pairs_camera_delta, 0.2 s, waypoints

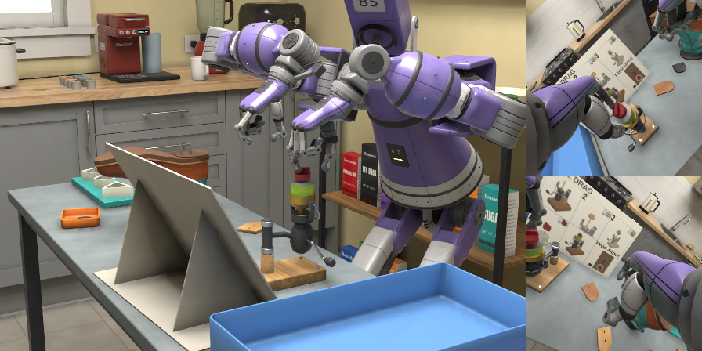R -4 -66 1694, 0 97 24, -87 12 -47, 28, tips 16 17 107, 16 77 108, 6 44 74, -10 40 66. L 93 -20 1518, 0 97 24, 98 -5 20, 24, tips 15 -20 124, 14 -74 125, 7 -43 74, -10 -41 66. Base. Camera 575, 0 -97 -24

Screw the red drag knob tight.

R: position x=+0 y=+0 z=+0 grip=-1 index index_x=+0 index_y=+0 index_z=+0 middle middle_x=+0 middle_y=+0 middle_z=+0 ring ring_x=+0 ring_y=+0 ring_z=+0 | L: position x=-2 y=-3 z=+12 rotation rx=+0.0 ry=-0.5 rz=-0.1 grip=+1 thumb thumb_x=+0 thumb_y=+1 thumb_z=+0 index index_x=+0 index_y=+0 index_z=+0 middle middle_x=+0 middle_y=+0 middle_z=+0 ring ring_x=+0 ring_y=+0 ring_z=+0 | base forward=+0 left=+0 turn_left=+0.0
